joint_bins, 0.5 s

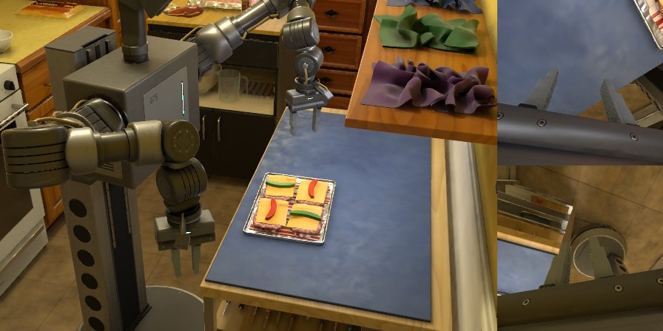R joints 137 59 -128 127 -80 20 22, 401 -400 114, 0 0 -100, -76 -65 0, 26. L joints 131 44 -123 132 -68 19 -51, 410 297 106, 0 -1 -100, -69 -72 0, 60. Torso joints 662. Base. Camera 884 -1220 916, -34 79 -51, 92 40 1

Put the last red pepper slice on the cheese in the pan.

129 128 128 127 127 129 127 60 152 173 107 116 98 131 95 139 127 128 128 128
